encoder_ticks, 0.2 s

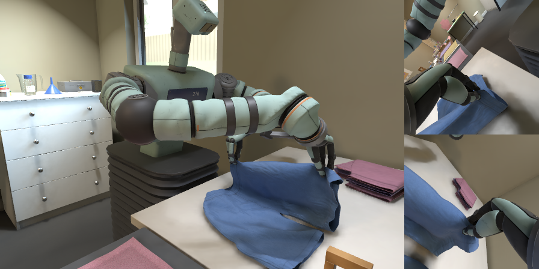R joints 88 47 -62 81 125 -57 -28, 616 -20 146, 15 22 -96, 12 96 24, 0, tips 11 31 105, 18 41 105, 4 42 106. L joints 71 46 -53 131 97 -75 23, 356 -14 104, 0 -8 -100, 3 100 -8, 0, tips 11 -31 105, 18 -42 105, 4 -41 105. Torso joints 150. Base. Camera 800 -628 366, -66 71 -23, 73 69 1
3054,2587,1341,2964,3468,1400,1733,0,11,31,105,18,41,105,4,42,106,2861,2568,1440,3534,3155,1194,2306,0,11,-31,105,18,-42,105,4,-41,105,150,0,0,2048

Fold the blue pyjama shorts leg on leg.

3022,2624,1375,2974,3516,1371,1696,0,17,64,89,15,21,94,4,31,99,2921,2523,1403,3510,3153,1159,2368,0,17,-61,89,15,-20,93,4,-32,99,150,0,0,2048
